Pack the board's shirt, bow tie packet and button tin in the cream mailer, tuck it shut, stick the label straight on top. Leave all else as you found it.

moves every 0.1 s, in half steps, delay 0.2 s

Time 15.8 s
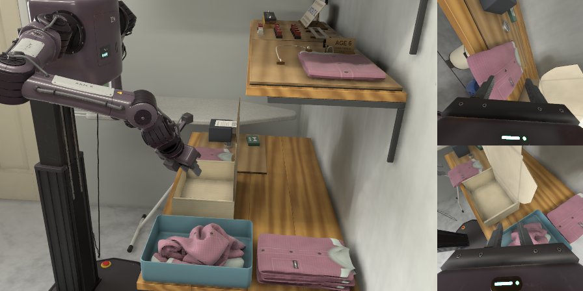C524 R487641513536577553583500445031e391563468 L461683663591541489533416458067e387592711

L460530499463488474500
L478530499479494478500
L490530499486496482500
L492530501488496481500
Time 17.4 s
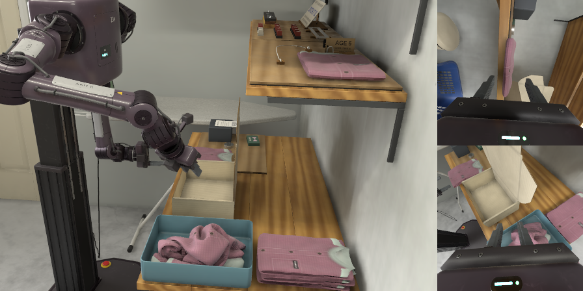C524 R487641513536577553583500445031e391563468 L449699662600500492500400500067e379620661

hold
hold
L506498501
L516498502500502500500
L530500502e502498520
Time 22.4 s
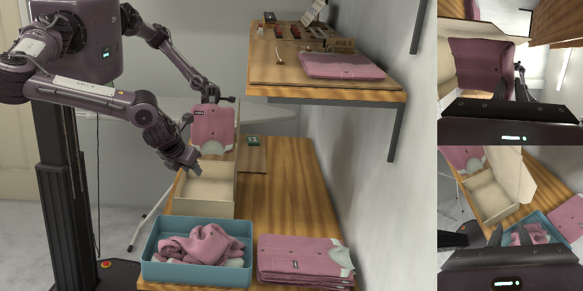C524 R487641514536577553583500445031e390563468 L499629626501495400500400505019e434579718

L495488402528510499500
L493492408522506497500
L492494412518504498500
L492494416516500498500
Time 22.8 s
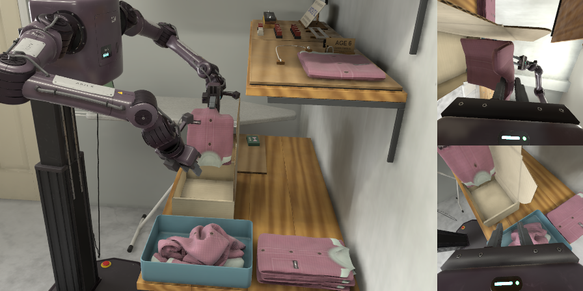C524 R487641513536577553583500445031e390563468 L498627601493521402498402479019e445578713

L493494422514500498500e540520463
L494494430512500499500
L494494446508500499500
L494496466504500500500
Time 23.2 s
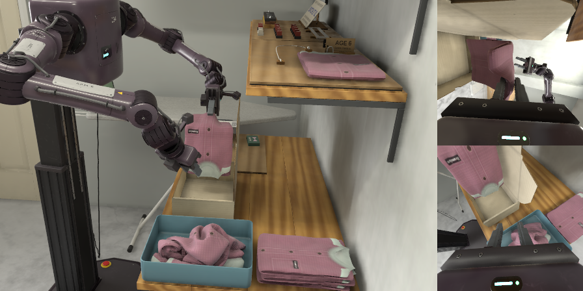C524 R487641513536577553583500445031e390563468 L497627585492531405497405469019e451582708

L496498486502500500500
hold
hold
hold
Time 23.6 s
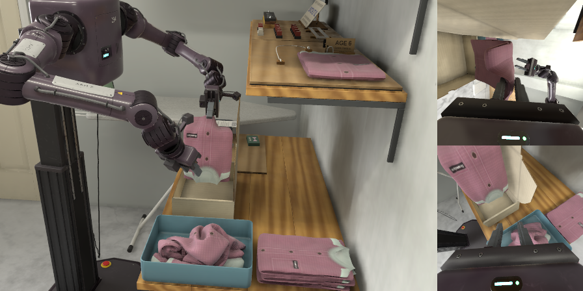C524 R487641513536577553583500445031e390563468 L497626578492535406497406466019e455584703

hold
hold
L498510500500500500500
L498524498502500500500
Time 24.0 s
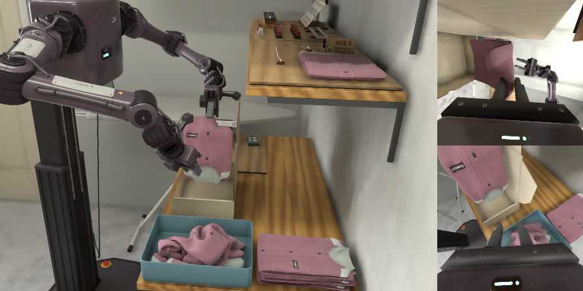C524 R487641513536577553583500445031e390563468 L497626578492534406497406466019e455584703

L498542496504500500500
L498558496506500499500
L498566496508500499500
L498570498508498499500
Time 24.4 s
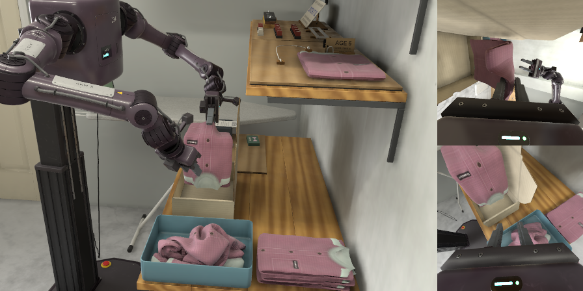C524 R487641513536577553583500445031e390563468 L497634578492537407497407463019e456586701

L497564510510500499500
L499552524516500498500e509496493
L503538542520500498500
L503532558524500497500
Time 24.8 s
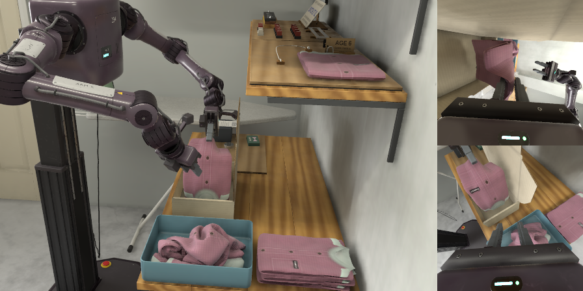C524 R487641513536577553583500445031e390563468 L497648578493544410496410456019e456591697

L503536562528500497500
L502540556530500497500
L503548546530500499500
L504554536530500499500
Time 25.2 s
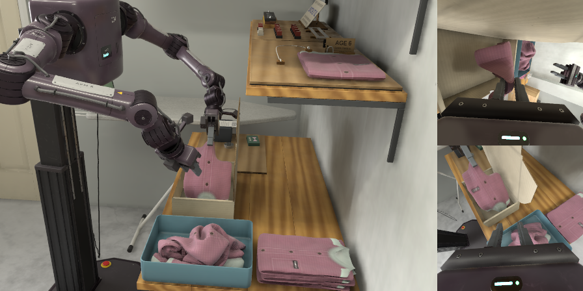C524 R487641513536577553583500445031e390563468 L498657590493560420495420440019e457586700

L501560524530500497500
L500560516528498497500
L497560508524498497500e522510465
L497560506524500497500e522512461
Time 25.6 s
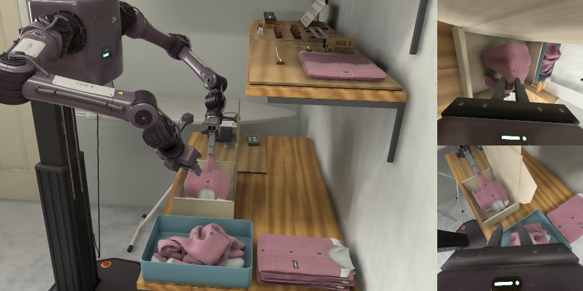C524 R487641513536577553583500445031e390563468 L499671597495578438494437422019e460587696

L500550500518500498500e518516462
L498544498516500498500
L496532500512500499500
L498520500506500499521
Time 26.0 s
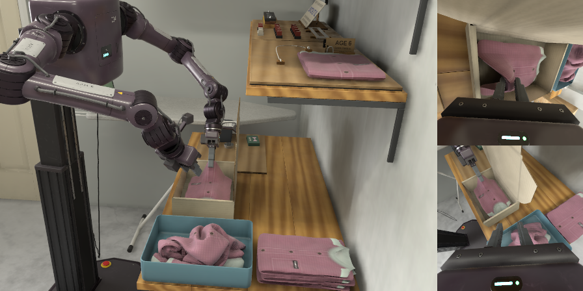C524 R487641513536577553583500445031e390562468 L498682597496586449493449414019e463589690

L498510502504500500500
hold
hold
hold
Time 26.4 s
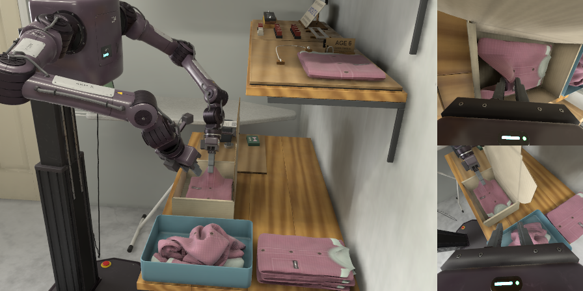C524 R487641513536577553583500445031e390562468 L499686597496589454493454412024e465591686

hold
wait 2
L497492506
L497482510
L500468518
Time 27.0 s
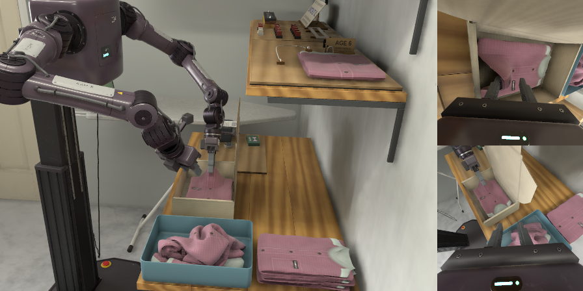C524 R487641513536577553583500445031e390562468 L498686597496589454493454412040e465591686

L501454524498500500511
L501442530
L502436536500500500540
L506444552500500500540
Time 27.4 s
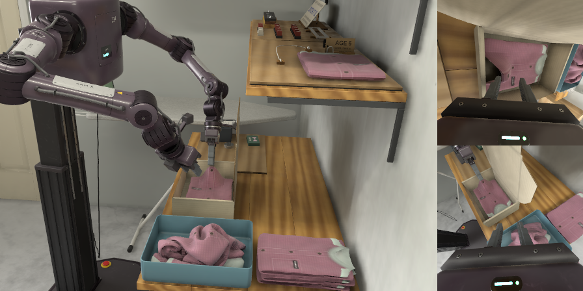C524 R487641513536577553583500445031e390562468 L499676602496588453493453412040e463586693

L510460571500500500540
L517484593502500500540
L525506610504500498530e476470539
L538518616507496493500e481474530
